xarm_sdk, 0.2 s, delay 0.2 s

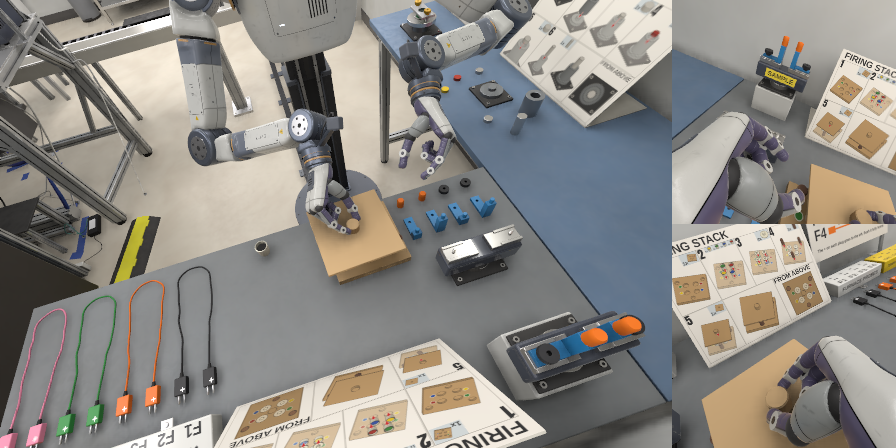R 592 -49 117, 56 48 -67, 65 -76 0, 12, tips 14 27 124, 15 64 125, 7 45 63, -10 43 56, -22 42 51. L 561 104 194, 44 -68 -59, -84 -55 0, 21, tips 15 -22 124, 15 -72 126, 6 -43 74, -10 -40 66, -22 -39 59. Base. Camera 939 -105 665, -54 4 -84, 27 95 -13
right.set_servo_cartesian([591.9, -49.3, 116.8, 179.7, -47.9, 41.0])
right.set_gripper_position(108)
right.move_thumb(14.0, 27.3, 124.1)
right.move_index(15.0, 64.2, 125.4)
right.move_middle(6.9, 44.6, 62.6)
right.move_ring(-10.0, 42.9, 55.9)
right.move_little(-21.9, 41.6, 51.0)
left.set_servo_cartesian([561.1, 104.2, 194.2, -179.9, -53.9, -57.0])
left.set_gripper_position(185)
left.move_thumb(14.9, -21.7, 124.4)
left.move_index(15.4, -71.9, 125.7)
left.move_middle(6.1, -43.3, 74.1)
left.move_ring(-10.2, -39.7, 65.6)
left.move_little(-21.7, -39.4, 59.2)
base.move(0.0, 0.0, 0.0)

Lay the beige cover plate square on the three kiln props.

right.set_servo_cartesian([579.0, -29.3, 104.9, 179.8, -47.9, 41.5])
right.set_gripper_position(0)
right.move_thumb(17.1, 46.1, 118.0)
right.move_index(18.1, 45.1, 119.1)
right.move_middle(6.9, 44.7, 62.6)
right.move_ring(-10.1, 43.1, 55.8)
right.move_little(-21.5, 41.6, 50.9)
left.set_servo_cartesian([560.6, 103.9, 194.5, -179.8, -53.9, -57.1])
left.set_gripper_position(186)
left.move_thumb(15.1, -21.3, 124.4)
left.move_index(15.3, -71.5, 125.6)
left.move_middle(6.0, -43.5, 74.1)
left.move_ring(-10.2, -39.7, 65.3)
left.move_little(-21.5, -40.0, 58.7)
